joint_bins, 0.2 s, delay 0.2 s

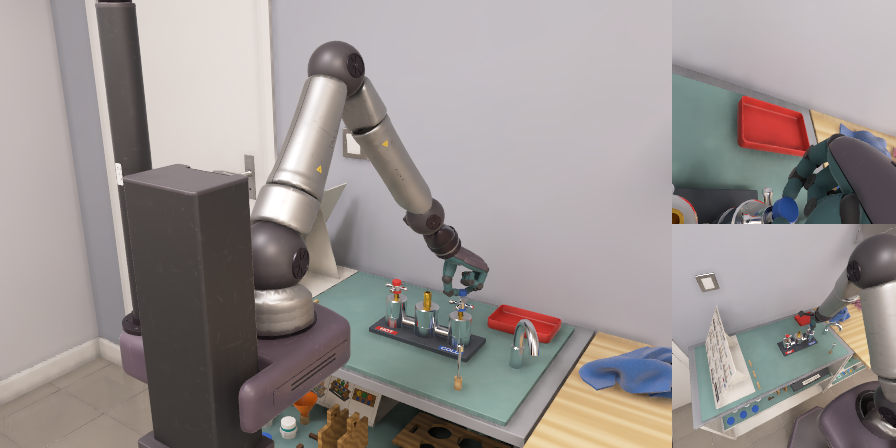R joints -9 41 -21 110 33 -3 -7, 564 -103 140, 0 0 -100, 87 -50 0, 8, tips 18 31 106, 18 62 108, 7 45 63, -10 43 56, -22 41 51. Torso joints 737. Base. Camera -608 -609 724, 77 56 -32, 58 -81 -1

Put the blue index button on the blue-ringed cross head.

130 129 131 129 127 125 128 0 128 128 128 128 128 128 128 128 128 128 128 128 128 128 128 128 128 128 128
